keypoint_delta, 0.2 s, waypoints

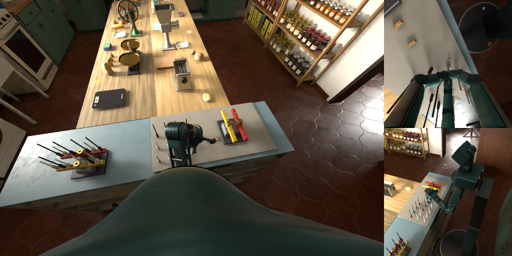R 1 649 296, 0 100 0, -75 0 -66, 0, tips 0 -7 152, 8 4 152, -8 5 152. Base. Camera 774, 0 85 53, 100 0 0

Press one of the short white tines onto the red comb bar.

R512466524497501497504500503t500507496i489494494m511493494 B500500500
